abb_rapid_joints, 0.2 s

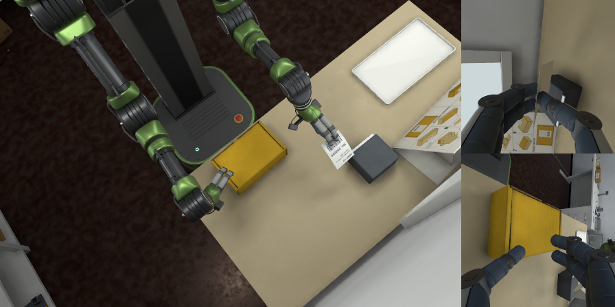R joints 3 32 64 9 -106 -114, 590 -134 978, -37 70 -61, -17 59 78, 33, tips 0 -25 145, 12 25 146, -12 25 147. L joints -3 13 93 -4 -84 7, 704 208 1000, 88 7 -47, -47 -1 -88, 0, tips 0 6 143, 12 -7 146, -12 -7 146. Torso joints 727. Base. Camera 1005 -177 2334, -33 7 -94, 59 80 -14
T_ROB_R: MoveAbsJ [2.7,32.4,63.7,8.7,-106.2,-113.9], vmax, fine, tool0;
T_ROB_R: g_MoveTo 32.9;
T_ROB_R: Set_thumb [0.0,-25.3,145.2];
T_ROB_R: Set_index [11.5,24.8,146.5];
T_ROB_R: Set_middle [-11.5,24.6,146.8];
T_ROB_L: MoveAbsJ [-3.4,12.5,93.4,-4.0,-84.1,7.0], vmax, fine, tool0;
T_ROB_L: g_MoveTo 0.0;
T_ROB_L: Set_thumb [0.0,5.9,143.5];
T_ROB_L: Set_index [11.5,-6.5,146.1];
T_ROB_L: Set_middle [-11.5,-6.9,145.9];
Set_torso [726.7];
Set_base [0.0,0.0,0.0];

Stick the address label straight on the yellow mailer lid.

T_ROB_R: MoveAbsJ [2.7,32.4,63.7,8.7,-106.1,-113.9], vmax, fine, tool0;
T_ROB_R: g_MoveTo 33.0;
T_ROB_R: Set_thumb [0.0,-26.2,145.4];
T_ROB_R: Set_index [11.5,25.1,146.6];
T_ROB_R: Set_middle [-11.5,24.9,146.9];
T_ROB_L: MoveAbsJ [-10.8,7.9,98.3,-7.5,-84.2,14.7], vmax, fine, tool0;
T_ROB_L: Set_thumb [0.0,-1.2,140.5];
T_ROB_L: Set_index [11.5,2.7,141.8];
T_ROB_L: Set_middle [-11.5,1.4,142.6];
Set_base [-0.1,-0.1,0.0];
